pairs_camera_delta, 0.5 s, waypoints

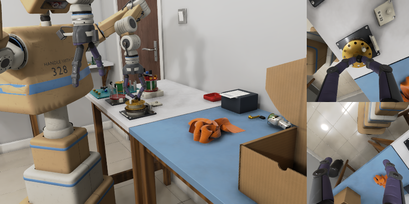R -189 -76 816, 5 96 29, 31 -29 91, 126, tips 0 -74 146, 0 74 147. L -83 -30 1249, 6 95 29, 100 -7 1, 11, tips 0 16 146, 0 -11 144. Base. Camera 1236, -5 -96 -29

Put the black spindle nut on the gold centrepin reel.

R: position x=-1 y=+0 z=-1 rotation rx=+0.0 ry=+0.0 rz=-0.1 | L: position x=-3 y=+3 z=+0 rotation rx=+3.9 ry=+66.1 rz=+20.4 grip=-11 thumb thumb_x=+0 thumb_y=-7 thumb_z=-2 index index_x=+0 index_y=+3 index_z=-1 | base forward=+0 left=+0 turn_left=+0.0
